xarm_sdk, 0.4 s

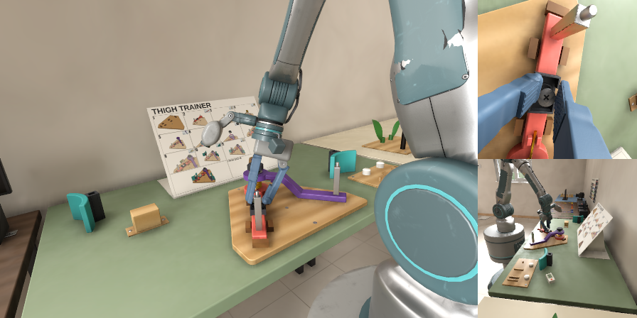R 390 103 63, -11 33 -94, 37 89 27, 21. Base. Camera -110 261 321, 93 -24 -29, -27 -96 -7
arm.set_servo_cartesian([389.8, 103.3, 63.0, 164.1, -12.3, 161.0])
arm.set_gripper_position(197)
base.move(0.0, 0.0, 0.0)

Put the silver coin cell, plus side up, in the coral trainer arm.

arm.set_servo_cartesian([389.7, 102.6, 54.8, 164.0, -11.9, 160.6])
arm.set_gripper_position(162)
base.move(0.0, 0.1, 0.0)
